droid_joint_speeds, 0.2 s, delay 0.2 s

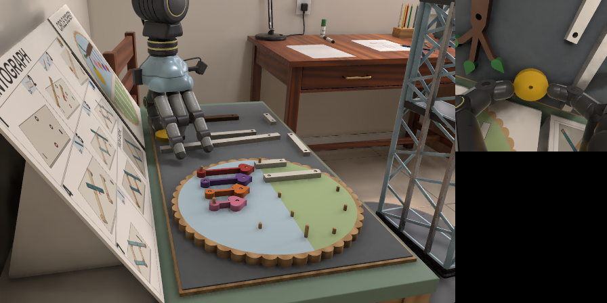R joints 10 80 18 84 -46 24 -68, 741 33 775, 0 1 -100, -26 97 1, 46, tips 0 -36 158, 30 125 157, 0 33 160, -30 124 157. Torso joints 775. Camera 882 869 1123, -29 -86 -42, -95 31 2

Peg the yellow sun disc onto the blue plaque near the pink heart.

[0.01, -0.06, 0.01, 0.04, 0.01, 0.02, 0.00, 0.73, 0.000, 0.000, 0.000, 0.000, -0.024, 0.017, 0.000, 0.000, 0.000, 0.000, -0.011, 0.010, 0.000]
